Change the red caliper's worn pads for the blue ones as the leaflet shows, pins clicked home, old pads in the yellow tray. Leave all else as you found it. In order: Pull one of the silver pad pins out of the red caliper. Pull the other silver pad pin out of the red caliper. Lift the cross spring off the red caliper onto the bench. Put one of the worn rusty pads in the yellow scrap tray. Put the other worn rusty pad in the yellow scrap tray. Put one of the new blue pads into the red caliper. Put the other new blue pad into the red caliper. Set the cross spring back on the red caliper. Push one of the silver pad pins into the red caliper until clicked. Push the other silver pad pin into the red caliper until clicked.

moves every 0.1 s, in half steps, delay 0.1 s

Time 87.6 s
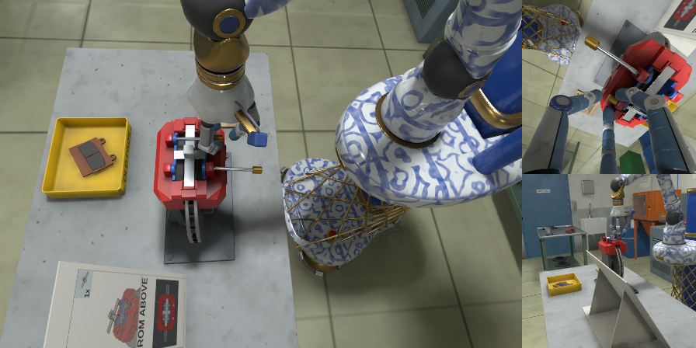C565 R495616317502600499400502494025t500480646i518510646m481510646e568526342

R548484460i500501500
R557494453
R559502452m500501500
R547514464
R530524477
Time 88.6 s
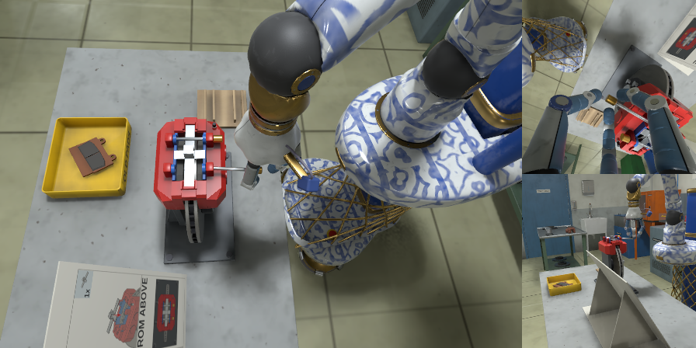C565 R511620304502600500400502494027t500479647i518511646m481511646e576524340

hold
hold
Rt500504501i496498500m504498500
Ri496497500
Rt500505501i495497500m504497500
Rt500506500i495497499m505497499
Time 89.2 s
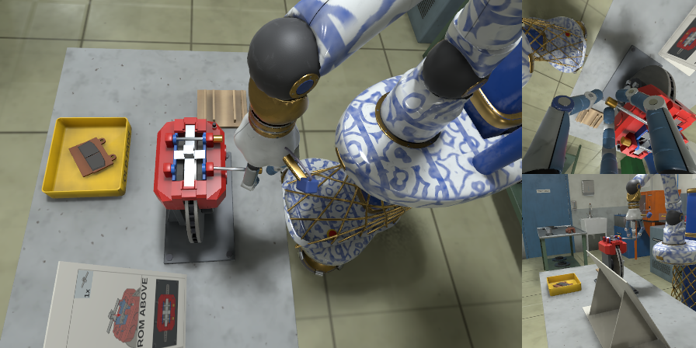C565 R511621304502600500400502494022t500482647i516510647m483510646e576524340

Rt500507499i494497498m505497499
Ri494496498m506497498
Ri494496497m506497498
Rt500502500m506497498
Rt500504499i494498498
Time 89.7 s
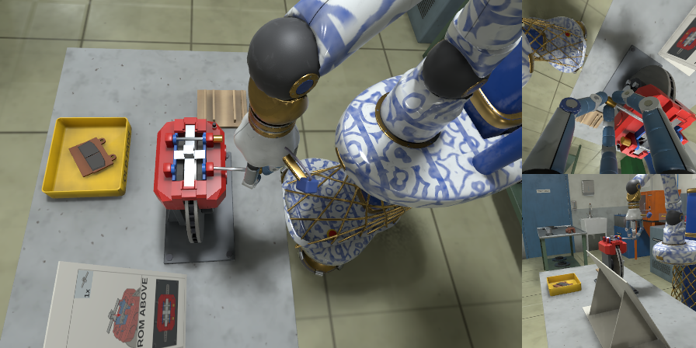C565 R511621304502600500400502494011t500489647i512506646m487507646e576524340

Rt500505498
Rt500506497
Rt500507496
hold
R498494502
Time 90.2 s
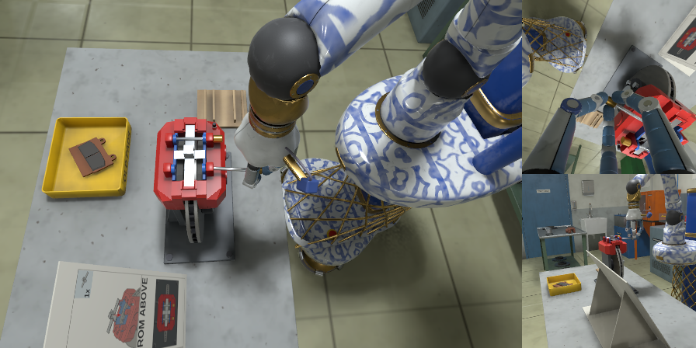C565 R511621304502600500400502494010t500490647i512507647m487507647e576524340

R493488503
R486490502
R480494500
R478498498
R482498499
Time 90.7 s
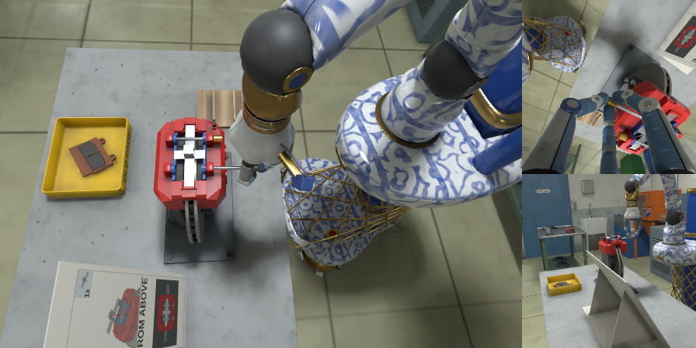C565 R509620304502600500400502494009t500491646i512507647m487507647e575524340

R490500500
hold
Rt500499501
hold
Rt500504498i494497497m506497497
Rt500517490i481490488m520490488
Rt500526482i470483476m531483476
